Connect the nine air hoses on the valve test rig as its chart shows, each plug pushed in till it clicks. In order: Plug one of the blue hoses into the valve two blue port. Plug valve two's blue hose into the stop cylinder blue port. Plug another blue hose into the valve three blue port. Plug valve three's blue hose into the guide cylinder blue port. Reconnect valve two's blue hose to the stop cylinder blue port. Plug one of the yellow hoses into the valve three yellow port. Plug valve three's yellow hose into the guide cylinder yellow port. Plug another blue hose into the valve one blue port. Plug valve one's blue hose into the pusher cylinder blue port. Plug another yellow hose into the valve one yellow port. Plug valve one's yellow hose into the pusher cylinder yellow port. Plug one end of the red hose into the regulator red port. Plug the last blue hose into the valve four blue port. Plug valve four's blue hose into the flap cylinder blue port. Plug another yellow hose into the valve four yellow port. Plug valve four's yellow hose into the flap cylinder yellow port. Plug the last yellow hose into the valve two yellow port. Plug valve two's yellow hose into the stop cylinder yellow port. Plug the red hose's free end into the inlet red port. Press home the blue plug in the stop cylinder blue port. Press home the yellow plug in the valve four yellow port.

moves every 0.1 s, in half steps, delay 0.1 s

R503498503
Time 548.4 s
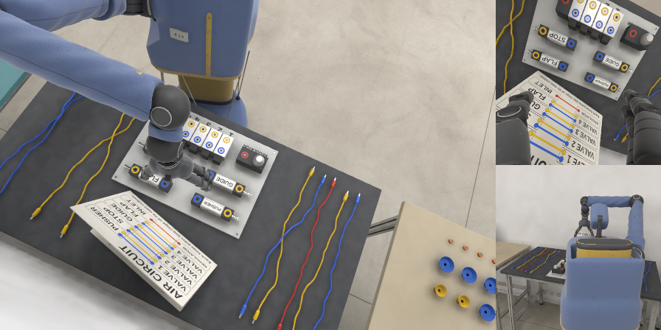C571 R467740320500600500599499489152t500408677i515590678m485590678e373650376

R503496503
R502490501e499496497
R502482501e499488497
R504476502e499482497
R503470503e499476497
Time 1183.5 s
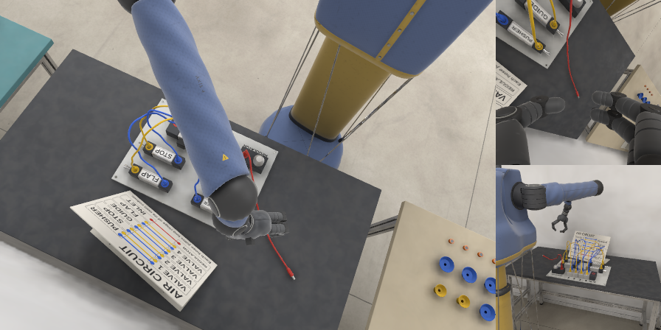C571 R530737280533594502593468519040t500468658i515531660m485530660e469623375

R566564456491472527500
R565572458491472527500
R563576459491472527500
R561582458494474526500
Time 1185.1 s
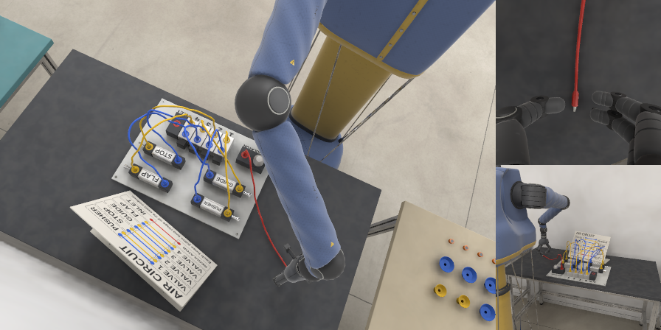C571 R562803258501600500585500552040t500468658i515531660m485530660e521657341

hold
hold
R502498501
hold
R499500502
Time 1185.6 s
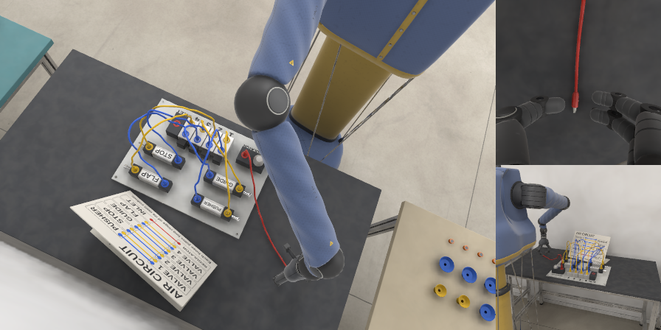C571 R562803258501600499585500552040t500468658i515531660m485530660e520657341

hold
hold
hold
R500506500t500507500i500495500m500495500
R498516499500502500500
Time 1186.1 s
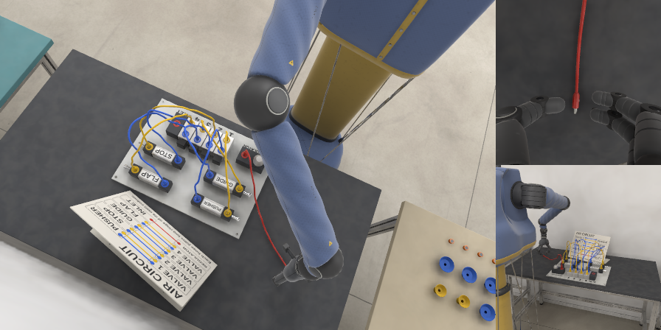C571 R562803258501600499585500552040t500468658i515530660m485530660e520658341

R498522499i500495500m500495500
R498520499i500495500m500496500
R498518499t500501500m500497500
R500518500t500498500i500499500m500499500
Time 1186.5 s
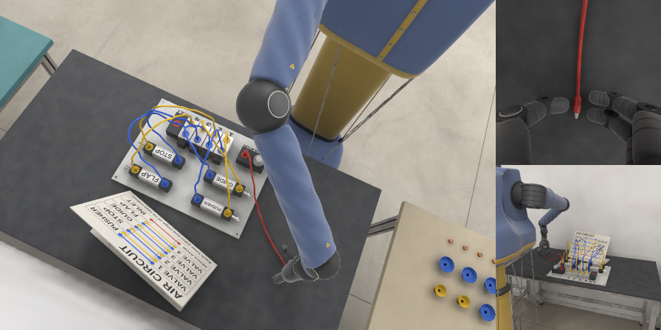C571 R561808258501600500586500551027t500475658i515524660m485524660e522662341

R504516502t500500499i500498499m500498499
R504510502t500502500i500499500m500499500
R502506501t500502499i500498499m500498499
Rt500505499i500496499m500496499
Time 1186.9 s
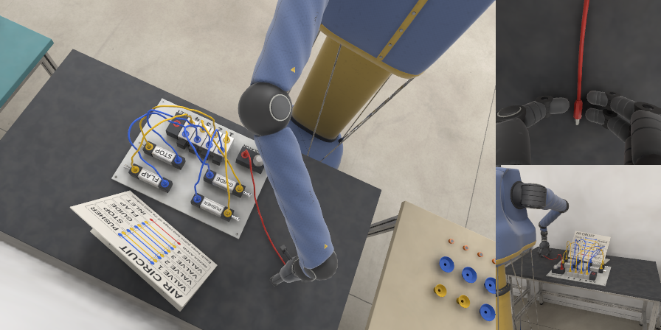C571 R561811258501600500586500551025t500475658i515522660m485522660e523664341

R502500501t500500501i500501500m500500501
Rt500503501i500497501m500497501
Rt500503501i500496501m500496501
Rt500504501
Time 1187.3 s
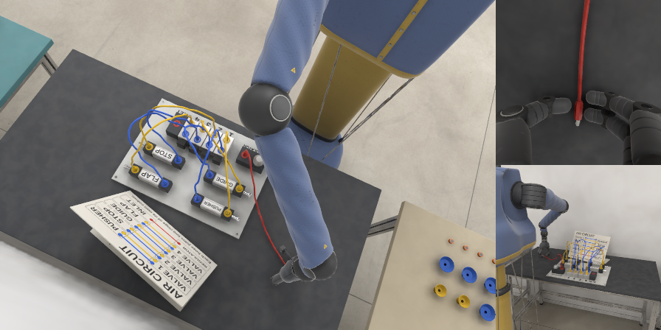C571 R561812258501600499586500551018t500479658i515519660m485519660e523664341

Rt500504500i500495500m500495500
Rt500504500i500495500m500495500
Ri500495500m500495500
Rt500498500i500495500m500499500
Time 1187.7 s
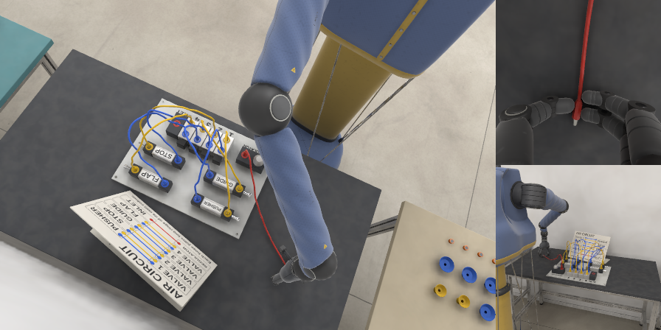C571 R561811258501600499586500551008t500483658i515513660m485514660e523664341

Rt500498500i500495500m500501500
Ri500495500
Ri500495500
Ri500495500
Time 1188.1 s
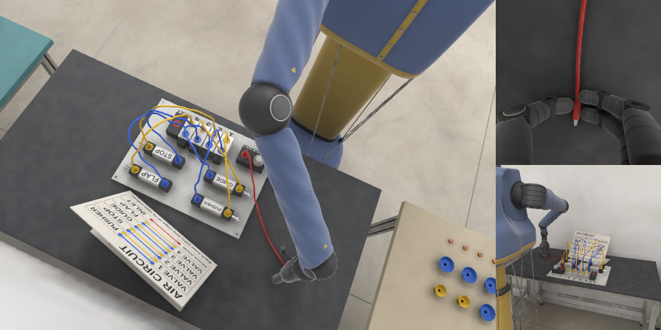C571 R561811258501600499586500551009t500481658i515509660m485515660e523664341

Ri500495500
Ri500495500
Rt500504499i500498499m500497499
Rt500508497i500496497m500495498
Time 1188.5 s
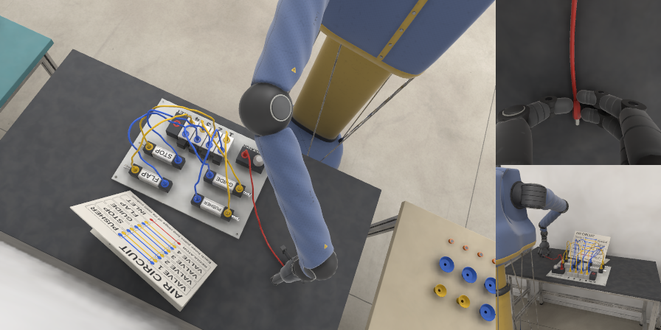C571 R561811258501600499586500551008t500480659i515506661m485515660e523664341

Rt500510496i500494496m500493497
Rm500493497
Rt500508496
hold
